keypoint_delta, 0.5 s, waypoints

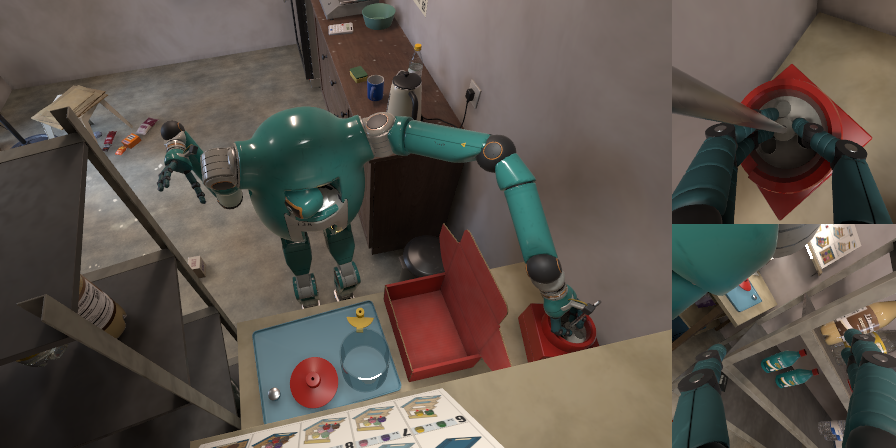R -508 831 743, 29 23 -93, -39 -86 -33, 126, tips 0 -75 146, 12 74 147, -12 74 147. L 562 988 362, 51 80 -31, -71 20 -67, 17, tips 0 18 146, 12 -14 146, -12 -18 147. Base. Camera 1132, -5 81 59, 100 6 0

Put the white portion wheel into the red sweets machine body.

R500500500t500500500i500500500m500500500 L498495501497502497504500503t500501500i500499499m500497500 B500500500
